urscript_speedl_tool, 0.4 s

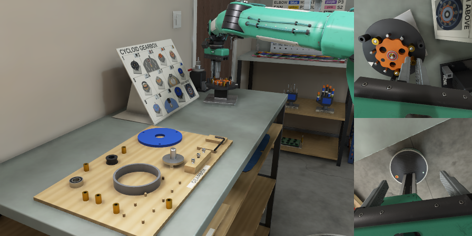R 500 25 1220, -1 100 -1, 62 1 78, 110. L 175 290 1407, 0 100 0, -65 0 76, 12. Base. Camera 403, 0 33 94, 100 0 0

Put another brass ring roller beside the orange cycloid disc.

speedl(in_tool([0.000, 0.000, 0.000, 0.00, 0.00, 0.00]), a=5) # right
rq_move(0) # right
speedl(in_tool([0.001, 0.000, 0.021, 0.00, 0.00, 0.00]), a=5) # left
rq_move(255) # left
set_base([0.000, 0.000, 0.000])
